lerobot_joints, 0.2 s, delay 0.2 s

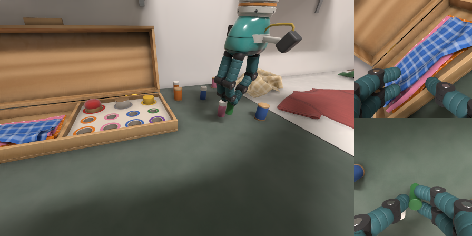R joints 68 82 -48 125 82 -86 -40, 424 -282 82, 7 0 -100, -15 99 -1, 6, tips 0 -12 146, 12 10 147, -12 12 148. L joints 15 3 8 139 11 -69 39, 485 243 84, 88 -10 -47, -41 -66 -63, 29, tips 0 24 145, 12 -23 147, -12 -23 147. Torso joints 415. Base. Head -24 30. Camera 183 -37 210, 79 -35 -50, -41 -91 0
{"right_j1.pos": 68.2, "right_j2.pos": 82.0, "right_j3.pos": -47.5, "right_j4.pos": 124.5, "right_j5.pos": 81.8, "right_j6.pos": -85.5, "right_j7.pos": -39.6, "right_grip.pos": 4, "right_thumb_x.pos": 0.0, "right_thumb_y.pos": -12.0, "right_thumb_z.pos": 146.2, "right_index_x.pos": 11.5, "right_index_y.pos": 9.7, "right_index_z.pos": 146.6, "right_middle_x.pos": -11.5, "right_middle_y.pos": 11.7, "right_middle_z.pos": 147.5, "left_j1.pos": 14.6, "left_j2.pos": 3.4, "left_j3.pos": 8.3, "left_j4.pos": 139.4, "left_j5.pos": 11.0, "left_j6.pos": -69.3, "left_j7.pos": 39.2, "left_grip.pos": 23, "left_thumb_x.pos": 0.0, "left_thumb_y.pos": 23.7, "left_thumb_z.pos": 145.4, "left_index_x.pos": 11.5, "left_index_y.pos": -22.6, "left_index_z.pos": 146.6, "left_middle_x.pos": -11.5, "left_middle_y.pos": -22.6, "left_middle_z.pos": 146.7, "t1.pos": 414.7, "forward.pos": 0.0, "left.pos": 0.0, "turn_left.pos": 0.0, "pan.pos": -23.9, "tilt.pos": 30.0}

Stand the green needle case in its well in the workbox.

{"right_j1.pos": 75.5, "right_j2.pos": 72.7, "right_j3.pos": -50.4, "right_j4.pos": 120.6, "right_j5.pos": 80.8, "right_j6.pos": -90.8, "right_j7.pos": -36.8, "right_grip.pos": 0, "right_thumb_x.pos": 0.0, "right_thumb_y.pos": -5.2, "right_thumb_z.pos": 143.8, "right_index_x.pos": 11.5, "right_index_y.pos": 6.1, "right_index_z.pos": 145.4, "right_middle_x.pos": -11.5, "right_middle_y.pos": 5.2, "right_middle_z.pos": 145.1, "left_j1.pos": 14.8, "left_j2.pos": 3.4, "left_j3.pos": 8.4, "left_j4.pos": 139.6, "left_j5.pos": 11.0, "left_j6.pos": -69.6, "left_j7.pos": 39.2, "left_grip.pos": 24, "left_thumb_x.pos": 0.0, "left_thumb_y.pos": 23.8, "left_thumb_z.pos": 145.4, "left_index_x.pos": 11.5, "left_index_y.pos": -23.5, "left_index_z.pos": 146.8, "left_middle_x.pos": -11.5, "left_middle_y.pos": -22.9, "left_middle_z.pos": 146.2, "t1.pos": 413.7, "forward.pos": 0.2, "left.pos": -0.1, "turn_left.pos": 0.0, "pan.pos": -23.9, "tilt.pos": 30.0}
